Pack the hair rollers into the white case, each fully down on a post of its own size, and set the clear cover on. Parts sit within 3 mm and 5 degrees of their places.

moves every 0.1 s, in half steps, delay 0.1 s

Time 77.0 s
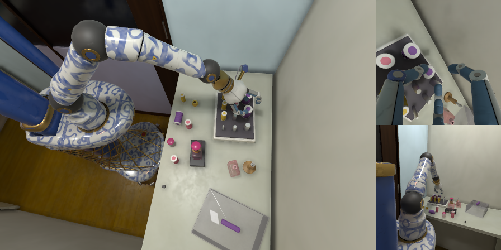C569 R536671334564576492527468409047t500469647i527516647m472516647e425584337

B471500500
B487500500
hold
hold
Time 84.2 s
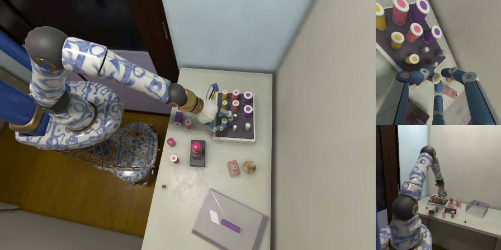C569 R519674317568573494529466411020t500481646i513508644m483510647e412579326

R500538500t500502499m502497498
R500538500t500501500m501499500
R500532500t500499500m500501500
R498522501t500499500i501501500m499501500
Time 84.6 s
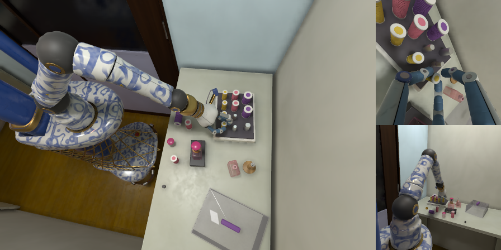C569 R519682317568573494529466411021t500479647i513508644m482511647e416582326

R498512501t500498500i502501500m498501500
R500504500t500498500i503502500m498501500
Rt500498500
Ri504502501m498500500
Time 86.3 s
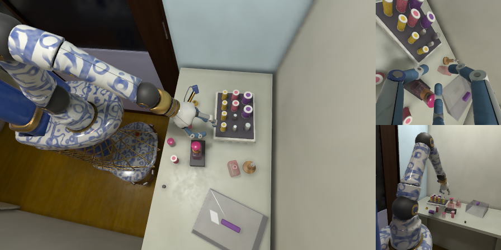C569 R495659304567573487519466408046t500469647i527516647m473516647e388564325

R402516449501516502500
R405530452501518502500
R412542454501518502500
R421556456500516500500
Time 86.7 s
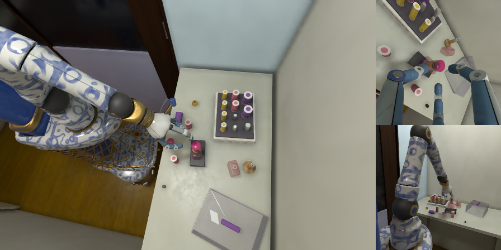C569 R473665293565573478507466406046t500469647i527516647m473516647e378561324

R429570462500514500500
R451572474501510502500e537514485
R471566485499506502500
R486548494
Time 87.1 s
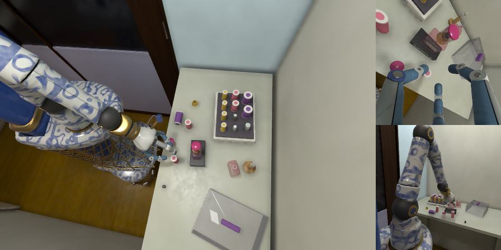C569 R462678287563573474500466406046t500469647i527516647m473516647e385563320

R495530497500502500500
R499514498
hold
hold
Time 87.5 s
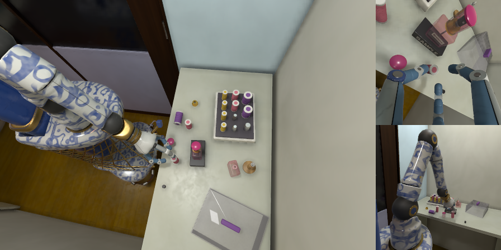C569 R461684286563573473499466406046t500469647i527516647m473516647e389565319

hold
hold
R509516495
R518530489
R521538488
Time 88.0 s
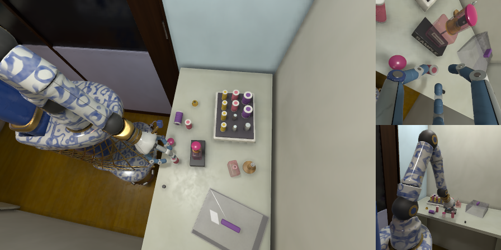C569 R463687285563573473499466406046t500469647i527516647m473516647e393567317

R520534490t500503500i498499500m503498500
R513524494t500502499i497498499m504498498
R508512498t500504499i495497499m506496498
Rt500504500i497498500m504498500
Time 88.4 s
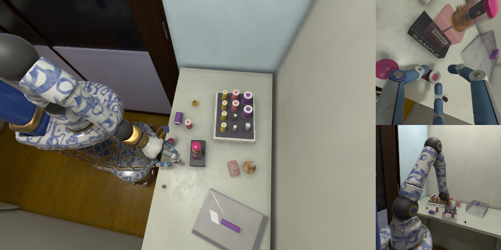C569 R466692284563573473499466406041t500471646i525515646m476514646e399571314

R502502501t500509501i493496501
Rt500503501i497498501m502499501
Rt500499500i496498500m499500500
Rt500502499i498499499m502497499
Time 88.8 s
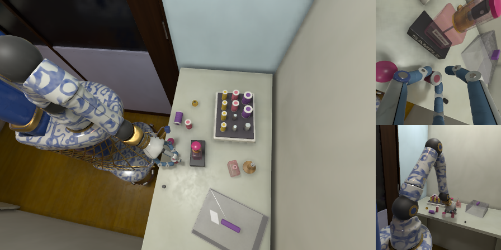C569 R466693284563573473499466406031t500477647i520511647m479513647e399571314

Rt500506498i495497498m505496498
R500498500
R500488500m505496498
R500472500
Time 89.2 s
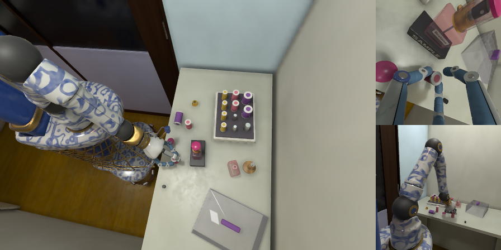C569 R466692284563573473499466406026t500478646i515509645m480513646e399571315

R500450500
R500430500
R501410502
R505398505500498500500
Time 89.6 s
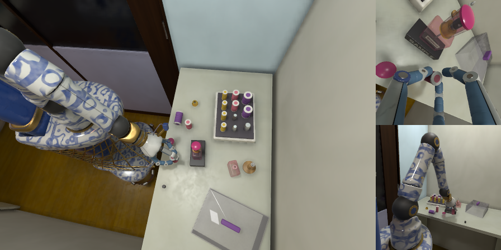C569 R466680284563573473499466406026t500478646i515509645m480513646e386564320

R520398513498494501500
R536404523497492503500
R556420536497486503500
R569436547496482501500
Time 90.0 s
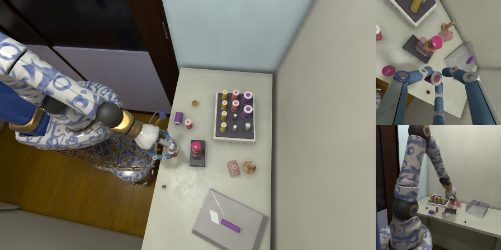C569 R472658288563573475504465407026t500478646i515509645m480513646e375560326

R579458551496480501500
R587474559498478501500
R590488560498478501500
R590498560498480499500
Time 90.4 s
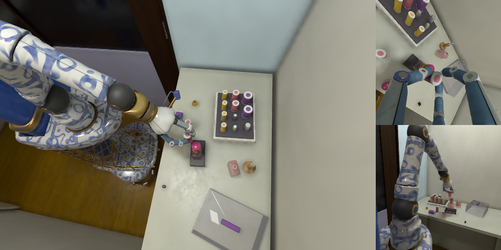C569 R489650300565574483519463409026t500478646i515509645m480513646e383562327

R590510562499480498500
R590518560502480499500
R587524557502480499500
R584530555503480497500
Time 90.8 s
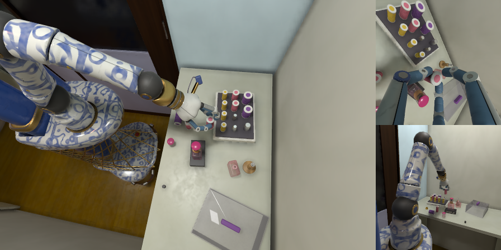C569 R509653313566574493533463413026t500478646i515509645m480513646e398569326

R582538554505482496500
R579546551506482498500e570554474
R563548540504486499500e560552477
R547544528503490497500
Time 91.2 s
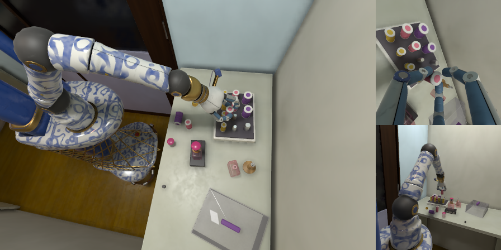C569 R527661325567574504544465417026t500478646i515509645m480513646e413580322

R528536519503494497500
R512526507
R504514501
hold
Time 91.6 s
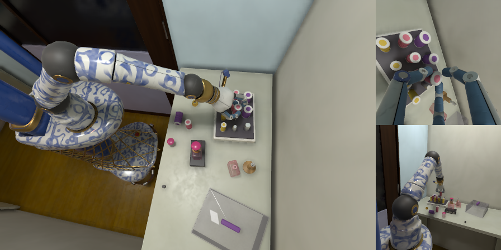C569 R532668329567574508546466418026t500478646i515509645m480513646e418585321

hold
hold
hold
R498506499
R498512499
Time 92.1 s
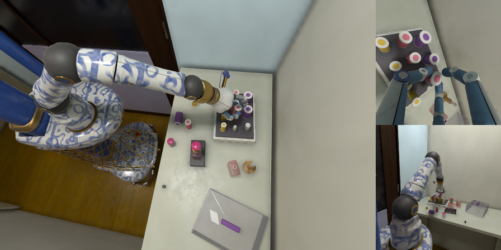C569 R532668329568573508546466418026t500478646i515509645m480513646e418585321

R498514501
R498514501500498500500
R498518501
R499524498
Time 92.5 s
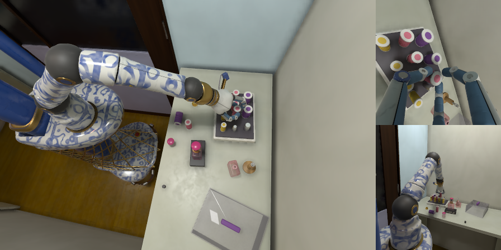C569 R532672329567573508547466419026t500478646i515509645m480513646e419586320

R500532500499500504500
R501538502500500508500t500503499m503496498
R502536501498500509500t500501500m501499500
R502530499498500509500t500499500m499500500
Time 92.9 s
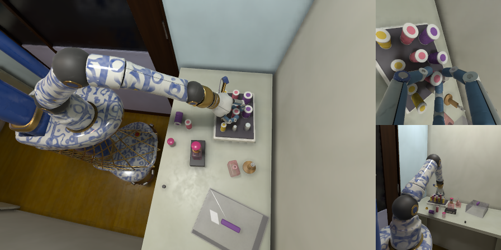C569 R532680329564577508549468419026t500478646i515509645m480513646e422590321

R500522500500500506500t500499500i501501500m499501500
R500512500t500498500i502501500m498501500
Rt500498500i503502500m498501500
Rt500497500i503502500m497501500
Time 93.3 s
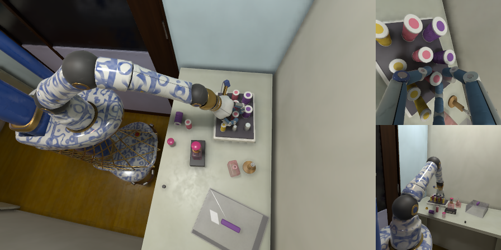C569 R532683329562578508550469419030t500476647i516509645m478514646e424592321

Ri505503501m498500500
Ri505503501m499499500
Rt500499500i505503501
R500490500
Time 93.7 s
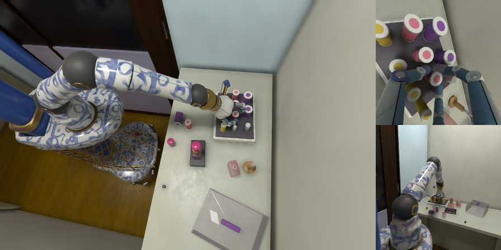C569 R532683329562578508550469419036t500473647i521512646m476514646e424592321

R498478501t500497500i504502501m498501500
R494468500498502501500t500496500i504502501m497501500
R487462499
R465466500498504501500
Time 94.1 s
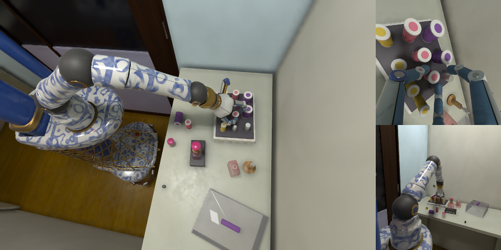C569 R531678329562578507549468419043t500470647i525515647m474515646e421588323

R441472496496506499500
R418482496495508497500
R406494497495510497500
R401504497497510497500
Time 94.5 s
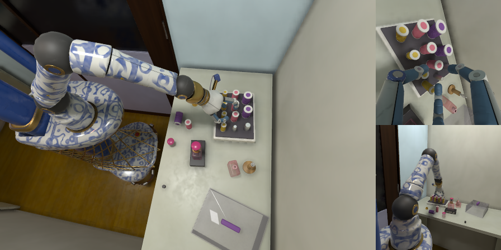C569 R516673328563577501544465417045t500469647i526515647m473515646e409576328

R399510495497510497500
R398514493499510498500
R399516495501508498500
R403522494503508497500
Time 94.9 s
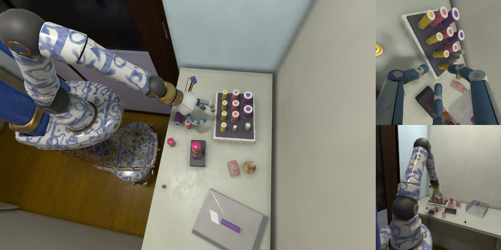C569 R495675327566575496537463415045t500469647i526515647m473515646e397568332

R407526495503508497500
R422526497504506499500
R439524496504504499500
R462522496504502499500
